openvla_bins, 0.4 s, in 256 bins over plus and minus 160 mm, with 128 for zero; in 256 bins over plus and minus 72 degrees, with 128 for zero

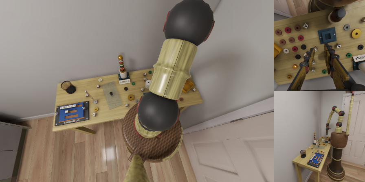R 187 -56 945, -3 43 90, -100 1 -4, 29. Camera 1067, 0 -43 -90

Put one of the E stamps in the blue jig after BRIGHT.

202 126 149 128 120 112 55
